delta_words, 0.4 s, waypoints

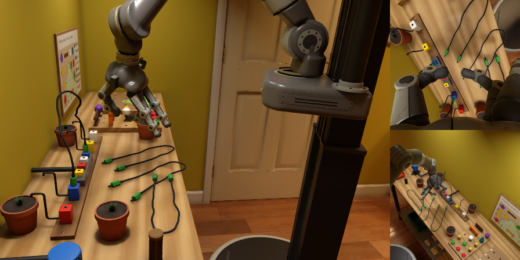R -191 305 886, -12 96 23, 92 20 -33, 26, tips 0 -26 158, 30 125 157, 0 23 160, -30 125 157. Camera 481, 2 35 94, 100 -6 0

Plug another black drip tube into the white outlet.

R left 55 down 36 away 32 tipnear 15 cw 21 tipright 7 open 1t500500500i500500501m500500500r500500500
